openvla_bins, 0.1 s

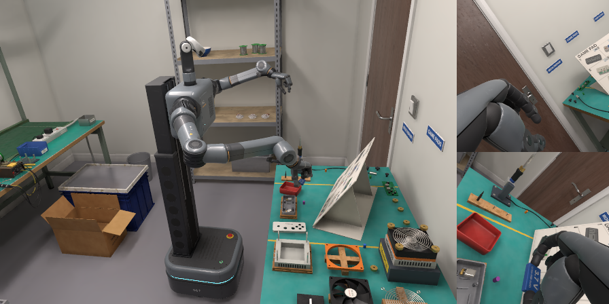R 326 136 1443, 24 91 34, 65 -41 64, 22, tips 17 20 108, 26 71 109, 6 44 69, -13 42 60. L 353 -369 1973, 38 92 12, -74 23 63, 7, tips 16 -29 124, 25 -63 125, 6 -44 75, -13 -40 67. Base. Camera 910, -8 -90 -44

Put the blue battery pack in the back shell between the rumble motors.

125 134 129 127 120 124 50 128 128 128 128 128 128 128 128 128 128 128 128 128 128 128 128 128 128 20 128 128 128 128 128 128 128 128 128 128 128 128 128 128 128
